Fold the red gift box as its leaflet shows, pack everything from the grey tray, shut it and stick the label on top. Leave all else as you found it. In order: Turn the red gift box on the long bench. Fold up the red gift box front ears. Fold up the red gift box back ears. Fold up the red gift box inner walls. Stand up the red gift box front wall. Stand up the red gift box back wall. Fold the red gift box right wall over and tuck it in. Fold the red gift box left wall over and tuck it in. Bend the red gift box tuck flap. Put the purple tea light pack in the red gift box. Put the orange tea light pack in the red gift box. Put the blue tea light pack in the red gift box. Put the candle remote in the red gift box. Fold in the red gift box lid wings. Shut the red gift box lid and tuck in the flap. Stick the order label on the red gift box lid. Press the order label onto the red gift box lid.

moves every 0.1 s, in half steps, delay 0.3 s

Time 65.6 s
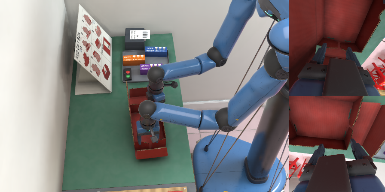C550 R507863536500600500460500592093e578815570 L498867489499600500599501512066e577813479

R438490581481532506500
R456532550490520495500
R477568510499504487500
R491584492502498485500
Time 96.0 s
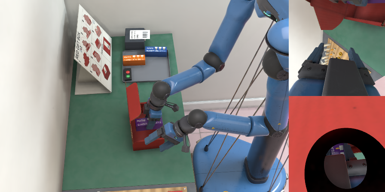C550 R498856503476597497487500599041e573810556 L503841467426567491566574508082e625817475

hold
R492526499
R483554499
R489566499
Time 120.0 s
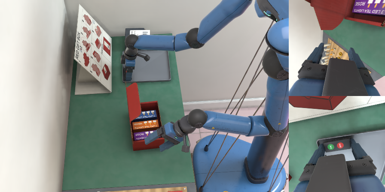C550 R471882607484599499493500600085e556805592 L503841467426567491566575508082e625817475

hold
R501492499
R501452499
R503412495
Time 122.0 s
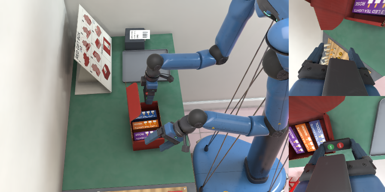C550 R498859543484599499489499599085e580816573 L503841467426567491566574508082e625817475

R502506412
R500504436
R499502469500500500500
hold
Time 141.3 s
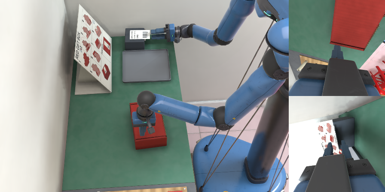C550 R502864666400510500510600500030e590815607 L491855492490599498598510514000e575812480

hold
R500498500
hold
hold
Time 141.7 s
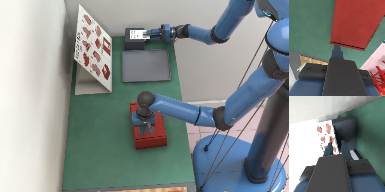C550 R497865666401511500511599499023e588814609 L491855492490599498599510514000e575812480

hold
hold
R502472493500500494500
R506440486501500492500
R506428468501498486500
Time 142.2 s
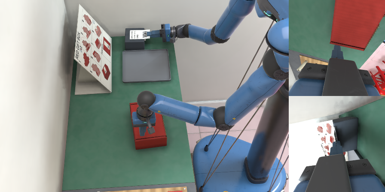C550 R497864666400510500510600500000e588814609 L491855491490599498598510514000e575812480

R497432449500496476500
R488444433500496470500
R482460420501496467500
R478474412501496467500
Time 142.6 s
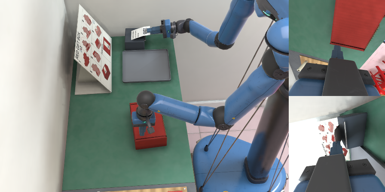C550 R497854663401517499517599500000e593817599 L491855492490599498599510514000e575812480

R476480409501496467500
R476482406501496465500
R477482408501496465500
R485484401500498476500
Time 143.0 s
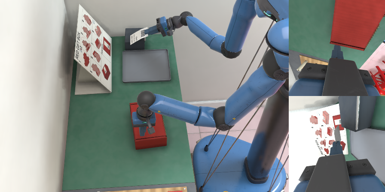C550 R494845646409540497540592502000e599819587 L491855491490599498598510514000e575812480

R495490392499498493500
R503494385499496501500
R504494384500496506500
R506492383498496507500
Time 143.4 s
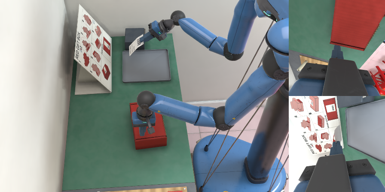C550 R489841622421561495561579504000e604819582 L491855492490599498599510514000e575812480

R506494383498496507500
R504494384500498506500
R504494384500498506500
R507498384498496507500
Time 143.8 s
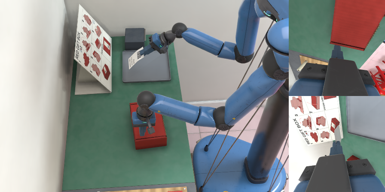C550 R490840599419559493559581504000e613818579 L491855491490599498599510514000e575812480

R510502384498496507500
R515506385498496504500
R520506384498496504500
R521508385497496505500
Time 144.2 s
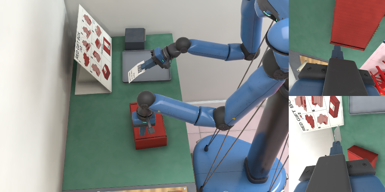C550 R492839571416554492554584505000e620817585 L491855491490599498599510514000e575812480

R521510385497496505500
R520514386500496506500
R521522388500498506500
R520526402498498504500
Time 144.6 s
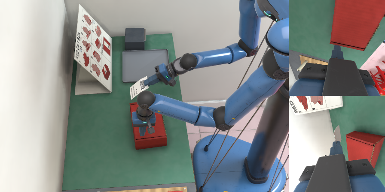C550 R496840545415551490551586506000e615818590 L491855492490599498599510514000e575812480

R516524427
R511518458499498501500
R505508482
hold
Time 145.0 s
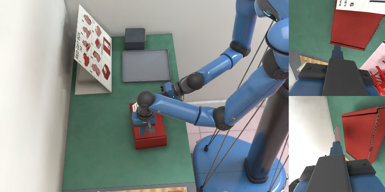C550 R501845522413547488547588506000e607819587 L491855491490599498599510514000e575812480

hold
hold
R503514500500498497500
R507528499
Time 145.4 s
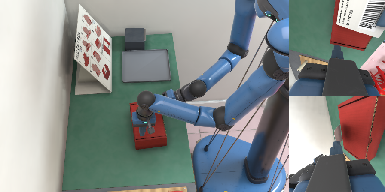C550 R502846518412547488546588506000e606819586 L491855491490599498599510514000e575812480

R513532499501500499500
R517532501501500499500
R515532502500500497500
R514532501500500497500 L500500506
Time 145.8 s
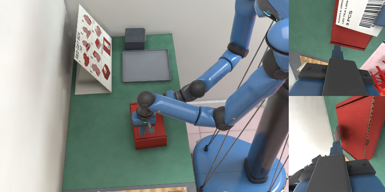C550 R502850519413548487547588506000e606819586 L491855491490599498599510514000e575812480

R511532501 L495502534
R508534501500500497500 L490504565
R504528502 L488504580
R501518501 L489506582
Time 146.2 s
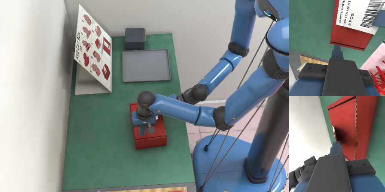C550 R506857519414549487549587507000e607819587 L491855492490599498598510514000e575812480

R501510501 L490518573
L492532560
L493536538
L499534517501500499500
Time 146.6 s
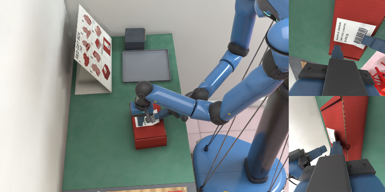C550 R507863519414550487549587507000e607819587 L488857510490599498599510514000e569809488

L500526506503500495500
L500516500503500492500
L499506499502500493500
hold
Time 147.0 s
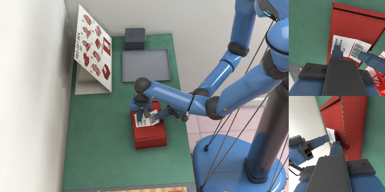C550 R507863519414550487549587507000e607819587 L488864517490600498599510514000e568808490

hold
R500498500500500497513
R500496500
R503494500
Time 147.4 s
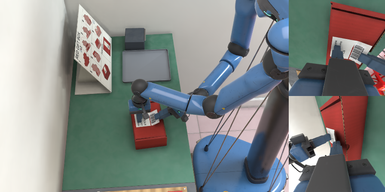C550 R507863519414550487549587507000e607819587 L488865517495600500599505514000e565806490

R510492502500498500500
R518498503501484499500
R521498503501468499500
R520500504500460497500
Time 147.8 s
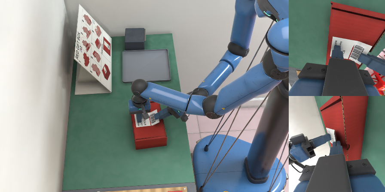C550 R507862519415550487550586507009e607819587 L487865517495600500599505514000e565806490

R520502504500460497500
R518500503499464501487
R514496501497470505500
R513494502495476507500
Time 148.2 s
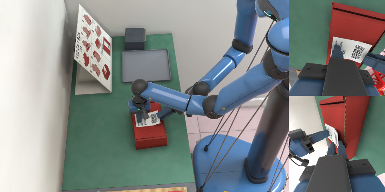C550 R511862519420552471549585518013e613818593 L487865517495600500599505514000e565806490

R513494502494478508500
R500492500495482510500
R468488497497490505500
R440488489
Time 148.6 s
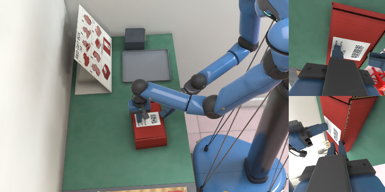C550 R515861520428548450540588527002e621816595 L487865517495600500599505514000e565806490

R424500487
R427512487
R443518489
R464518492
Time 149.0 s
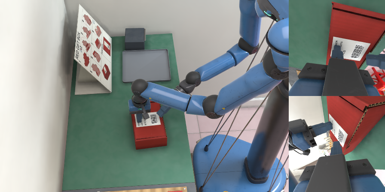C550 R506859519430544444535590527000e614818588 L487865517495600500599505514000e565806490

R485516498
R504514502
R520508501
R535508504
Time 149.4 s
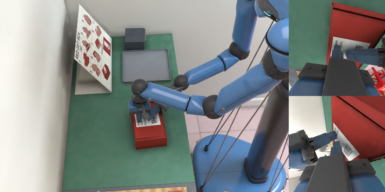C550 R495863517430544444535590527000e606819584 L487865517495600500599505514000e565806490

R546508507
R550508509
R550508509
R544508507
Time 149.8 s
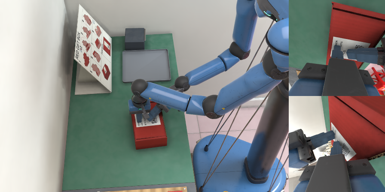C550 R498863517429543444534590527000e609819586 L487865517495600500599505514000e565806490

hold
R510506502
hold
hold
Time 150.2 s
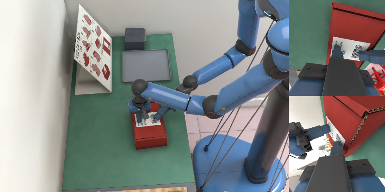C550 R508864518429543444534590527000e616818590 L487865517495600500599505514000e565806490

R508482506509504489500 L503480492500496503500
R512458513515510481500 L506456486500490506500
R510446526517514480540 L510446478500488506540
R508456554521516479540 L521456452501488504540
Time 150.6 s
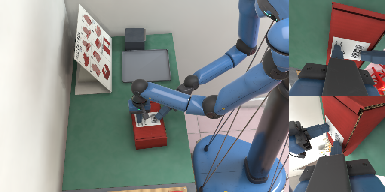C550 R509864519430545445535589527000e616818590 L488865517495600500599505514000e565806490

R505466581523520474540 L531466427501486507540
R503474594524520473540 L536472414501486507540
R504476598524520473540 L536474412500486506540
R504476598526520472540 L536474412500484506540
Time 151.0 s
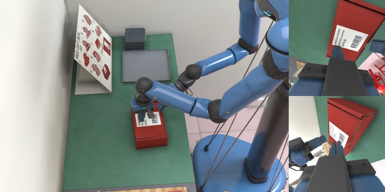C550 R511854528433563460552578535012e619817592 L491855509490600499597509523008e570810487

R504476592524518473540 L536476417500486506540
R503482575518514478532 L531482432500488506536
R501488552514510485500 L521488452500492503500
R501494526509506492500 L510494475499496501500
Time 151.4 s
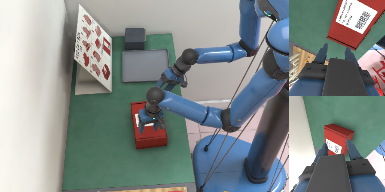C550 R512848549444581482572558538070e618817589 L499848490485599499593514534065e581815480

R499498508
L500500500
hold
hold
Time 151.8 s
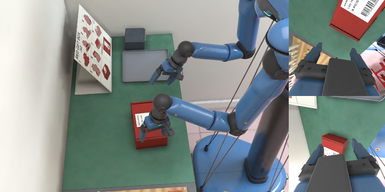C550 R512846558451587493579548537094e614818586 L503846481482598498591517539094e587816476

hold
hold
hold
hold
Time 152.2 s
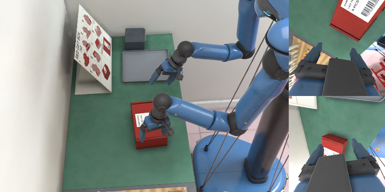C550 R512846559451587493579548538094e614818586 L503846481483598498591517539094e587816477

hold
hold
hold
hold
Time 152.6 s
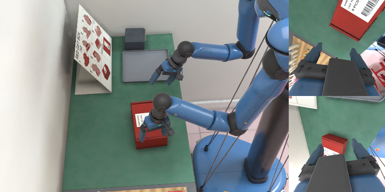C550 R512846559451587493579548538094e614818586 L503846481483598498591517539094e587816476

done
